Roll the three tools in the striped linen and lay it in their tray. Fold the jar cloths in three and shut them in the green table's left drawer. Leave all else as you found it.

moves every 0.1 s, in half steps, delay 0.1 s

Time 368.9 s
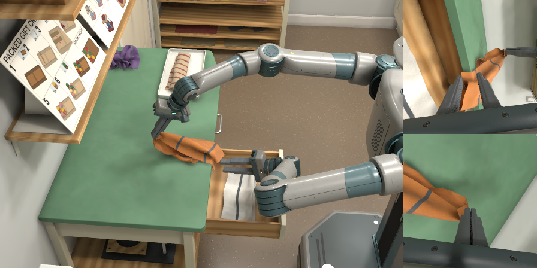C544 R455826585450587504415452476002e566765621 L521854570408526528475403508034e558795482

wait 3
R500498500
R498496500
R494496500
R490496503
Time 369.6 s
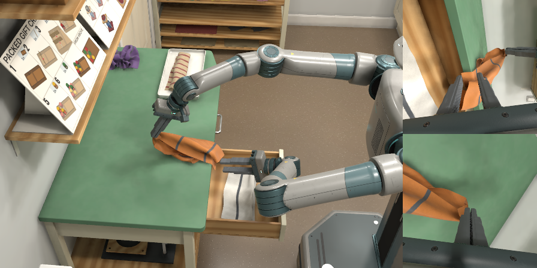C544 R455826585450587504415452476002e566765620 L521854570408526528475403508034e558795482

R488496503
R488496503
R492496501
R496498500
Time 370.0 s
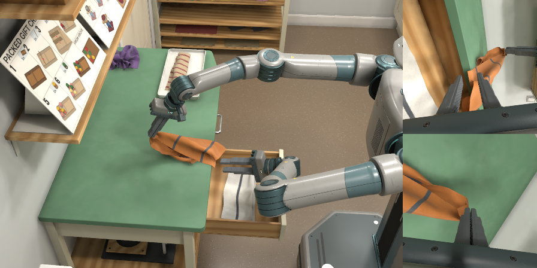C544 R452826585450587504415452476002e565766615 L521854570408526528475403508034e558795482

hold
hold
R504496502
hold
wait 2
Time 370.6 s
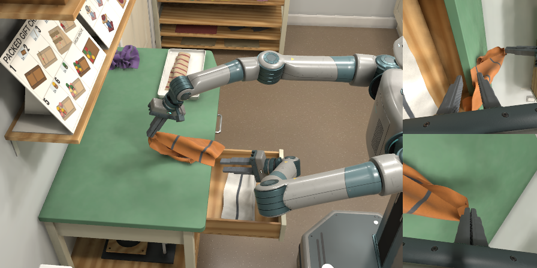C544 R451826585450587504415452476002e565767612 L521854570408526528475403508034e558795482

hold
hold
R506496502
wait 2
R506498502
hold
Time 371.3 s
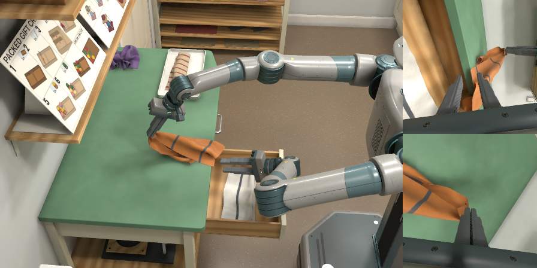C544 R451826586450587504415452476002e565767613 L521854570408526528475403508034e558795482

hold
L498498502500498498500
L492498503
L486498505500496498500
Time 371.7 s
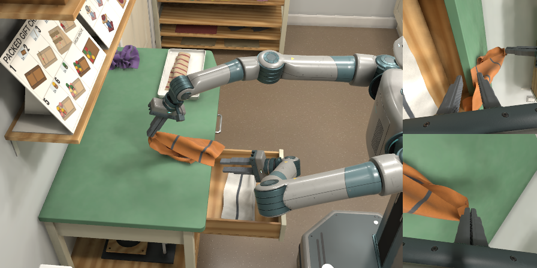C544 R451826586450587504415452476002e565767613 L520854570408526528475403508034e558795482

L480498506500494496500
L474498506500490496500
L468500504500490494500e497494518
L470500506500490496500
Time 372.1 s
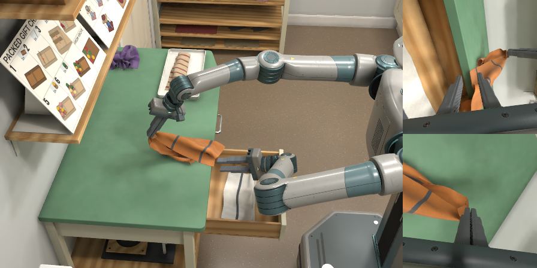C544 R451826586450587504415452476002e565767613 L517854571407528524473404507034e557795484

L474498506500492496500
L482498505500494496500
L486498503
L492498501500496498500
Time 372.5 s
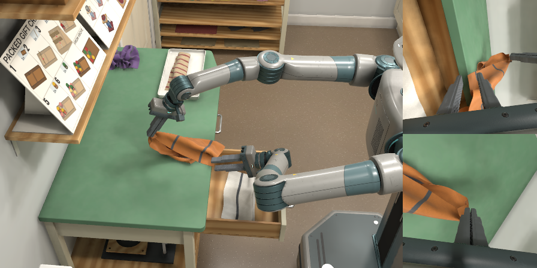C544 R451826586450587504415452476002e565767613 L512854572407531519469405506034e557794486

L498498500498498500500
L502498500
hold
hold
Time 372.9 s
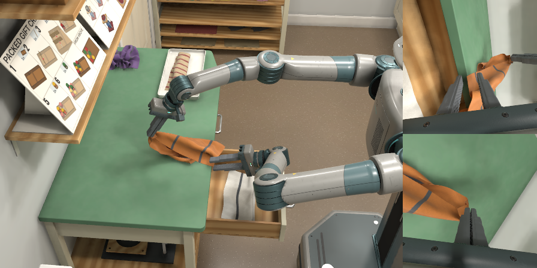C544 R451826586450587504415452476002e565767613 L511854572407532518469405506034e557794487

L502498500500500500466
hold
hold
hold
